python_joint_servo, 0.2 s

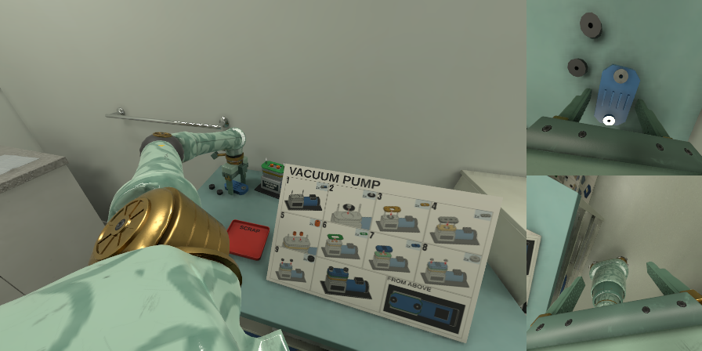R joints 118 39 -103 112 -108 101 -141, 448 -157 1024, 0 0 -100, 0 -100 0, 110. L joints 129 99 -134 63 119 -89 -61, 276 736 866, 0 1 -100, 80 60 0, 78. Torso joints 298. Base. Head 67 33. Camera 117 82 1354, 33 77 -55, 92 -39 0
right.servo_j([2.055, 0.686, -1.797, 1.947, -1.886, 1.769, -2.470])
right.gripper.move(0.110)
left.servo_j([2.248, 1.724, -2.340, 1.102, 2.069, -1.561, -1.057])
left.gripper.move(0.078)
torso.move(0.298)
base.move(0.000, 0.000, 0.000)
head.move(1.169, 0.580)

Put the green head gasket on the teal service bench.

left.servo_j([2.247, 1.736, -2.289, 1.115, 2.060, -1.614, -1.031])
